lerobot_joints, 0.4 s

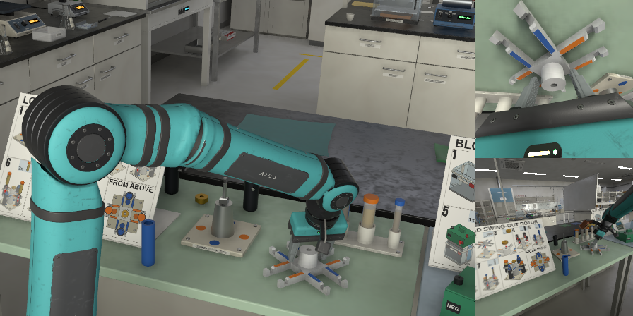R joints 57 0 115 25 58 -80, 452 -455 839, 39 7 -92, -18 98 0, 62. Camera -808 -220 1570, 92 -5 -38, -3 -100 6
{"j1.pos": 57.1, "j2.pos": -0.4, "j3.pos": 115.1, "j4.pos": 25.3, "j5.pos": 58.4, "j6.pos": -79.7, "grip.pos": 56}

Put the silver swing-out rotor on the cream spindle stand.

{"j1.pos": 57.1, "j2.pos": -0.3, "j3.pos": 115.2, "j4.pos": 25.4, "j5.pos": 58.3, "j6.pos": -79.8, "grip.pos": 29}
